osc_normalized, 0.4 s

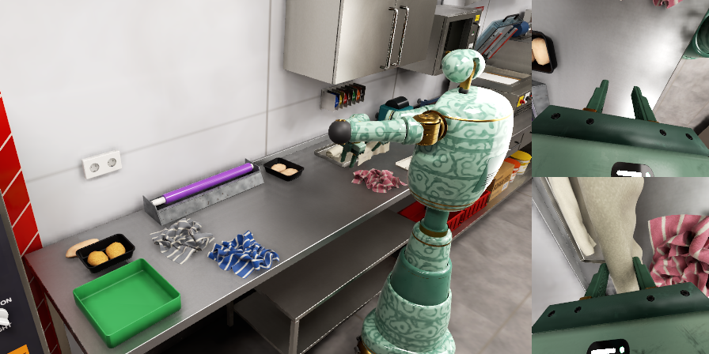R 475 -115 150, 50 0 -87, -87 -1 -50, 43. L 372 218 198, 17 -1 -99, -99 -1 -17, 41. Base. Camera -707 1726 1105, 64 -60 -48, -67 -74 3

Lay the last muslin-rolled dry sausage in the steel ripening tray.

[0.001, -0.004, -0.001, 0.000, 0.000, 0.000, 0.28, 0.001, -0.004, 0.000, 0.000, 0.000, 0.000, 0.25, 0.001, -0.004, -0.002]
